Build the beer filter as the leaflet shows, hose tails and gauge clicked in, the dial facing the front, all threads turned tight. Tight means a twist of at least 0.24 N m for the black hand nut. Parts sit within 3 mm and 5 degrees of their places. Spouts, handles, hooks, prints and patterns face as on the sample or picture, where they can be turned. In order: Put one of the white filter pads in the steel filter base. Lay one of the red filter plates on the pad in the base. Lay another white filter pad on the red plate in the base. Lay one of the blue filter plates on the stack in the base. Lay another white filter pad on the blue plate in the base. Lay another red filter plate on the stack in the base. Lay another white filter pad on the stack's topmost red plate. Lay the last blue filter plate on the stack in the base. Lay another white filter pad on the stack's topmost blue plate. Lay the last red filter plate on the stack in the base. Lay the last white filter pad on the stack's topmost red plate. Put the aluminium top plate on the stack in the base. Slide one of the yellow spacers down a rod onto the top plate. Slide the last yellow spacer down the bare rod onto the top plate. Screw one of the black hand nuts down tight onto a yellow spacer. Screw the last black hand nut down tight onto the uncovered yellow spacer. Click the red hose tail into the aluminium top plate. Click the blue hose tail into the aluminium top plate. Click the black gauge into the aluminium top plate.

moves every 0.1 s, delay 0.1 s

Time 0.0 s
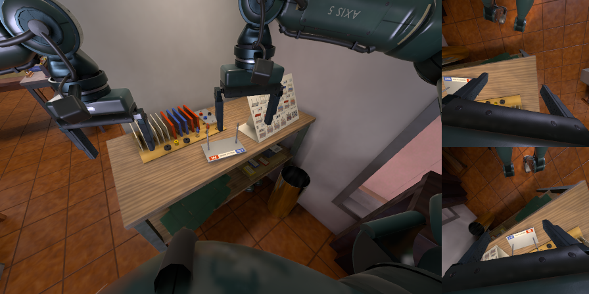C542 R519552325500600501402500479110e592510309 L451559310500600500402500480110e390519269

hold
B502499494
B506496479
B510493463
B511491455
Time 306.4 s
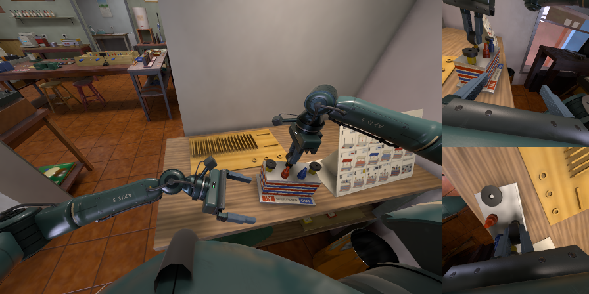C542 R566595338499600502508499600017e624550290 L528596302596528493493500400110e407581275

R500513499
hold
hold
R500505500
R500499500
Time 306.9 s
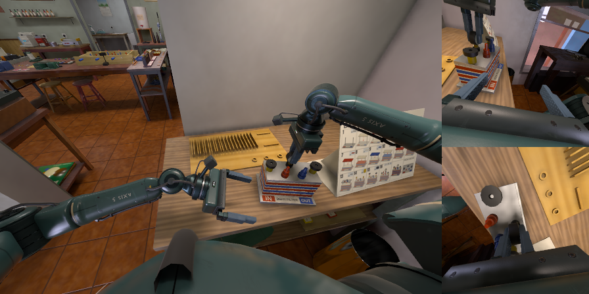C542 R566594338499600502508499600017e624550289 L528596302596528493493500400110e406581275

R500498500
hold
hold
hold
R500498500499500500513
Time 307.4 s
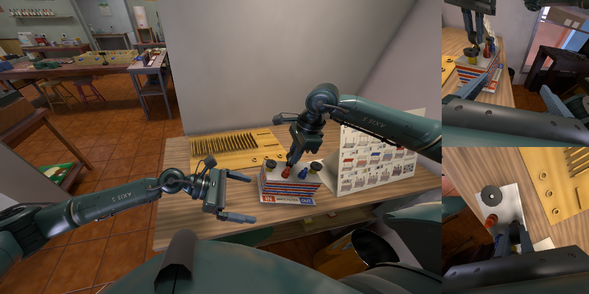C542 R566594337499600501508499600017e624550288 L527596301596528493493499400110e406580275

hold
hold
hold
R500499499
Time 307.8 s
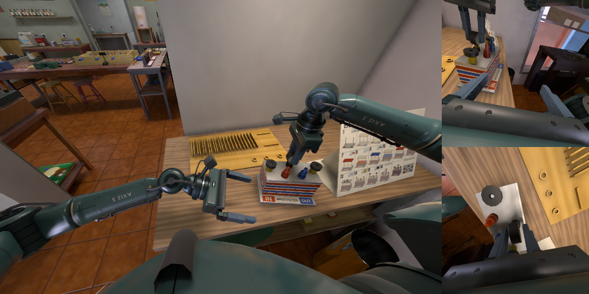C542 R566594337499600501508499600030e624550289 L527596301596528493493499400110e406581275

R500493499
R499483500
R495469501
R489459502
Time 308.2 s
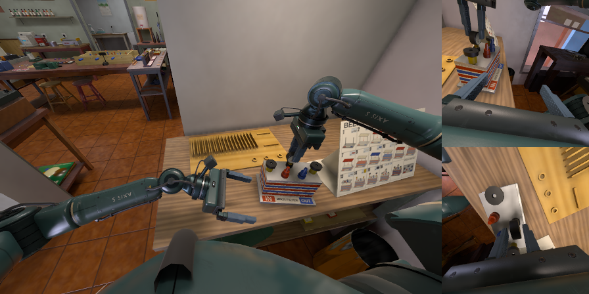C542 R566589337499600501508500600030e624549289 L527596301596528493493499400110e406581275

R478456504
R468457506e477481530
R463460507e474471529 Le500501500
R464464506e474466524
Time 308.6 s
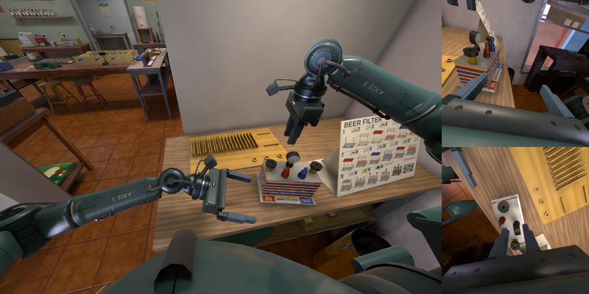C542 R556570339499600501508500600030e617544298 L527596301596528493493499400110e406580275

R471473505e479472517
R482484504e488480508
R492493502
hold
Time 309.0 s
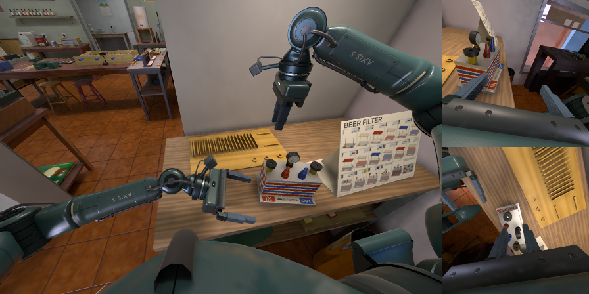C542 R545561341499600500508500600030e608533306 L527596301596528493493499400110e406581274

R500500500
hold
hold
hold
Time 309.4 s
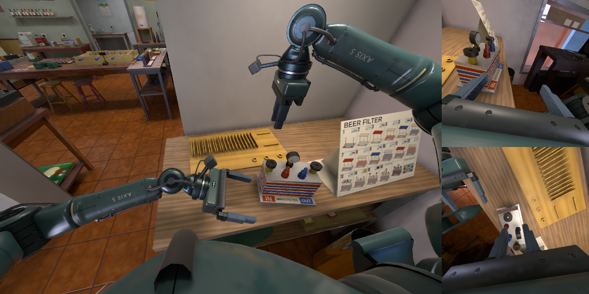C542 R545560341499600500508500600030e607532306 L527596301596528493493499400110e406581274

hold
hold
hold
hold
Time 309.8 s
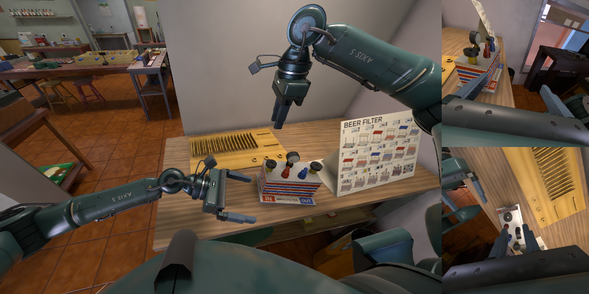C542 R545560341499600500508500600030e608532306 L527596301596528493493499400110e406581274

done
